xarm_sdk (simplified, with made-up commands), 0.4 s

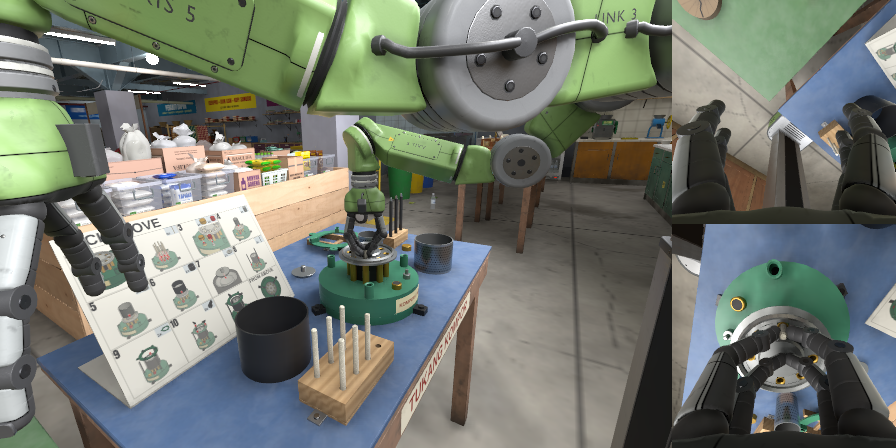R 445 -123 907, -1 1 -100, 91 41 -1, 3, tips 18 -10 146, 18 9 146, -18 7 146, -18 -4 146. L 383 472 1059, 0 0 -100, 64 -77 0, 126, tips 18 74 147, 18 -74 147, -18 -74 147, -18 74 147. Base. Camera 111 544 1186, 51 -82 -28, -85 -52 -4
right.set_servo_cartesian([445.4, -123.0, 906.7, -179.6, -0.6, 114.1])
right.set_gripper_position(23)
right.move_thumb(18.5, -10.0, 146.0)
right.move_index(18.4, 9.4, 145.7)
right.move_middle(-18.4, 7.0, 146.1)
right.move_ring(-18.4, -3.6, 146.3)
left.set_servo_cartesian([383.1, 471.8, 1059.4, 179.9, 0.0, 39.8])
left.set_gripper_position(850)
left.move_thumb(18.4, 74.0, 146.6)
left.move_index(18.4, -74.1, 146.5)
left.move_middle(-18.4, -74.1, 146.5)
left.move_ring(-18.4, 74.1, 146.5)
base.move(0.0, 0.0, 0.0)

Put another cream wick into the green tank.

right.set_servo_cartesian([445.2, -123.3, 909.1, -179.7, -0.6, 114.2])
right.set_gripper_position(0)
right.move_thumb(18.4, -7.0, 145.0)
right.move_index(18.4, 5.4, 143.7)
right.move_middle(-18.4, 3.1, 144.1)
right.move_ring(-18.4, 0.4, 144.3)
left.set_servo_cartesian([382.9, 471.8, 1059.4, 179.9, -0.1, 39.8])
base.move(0.1, 0.1, 0.0)
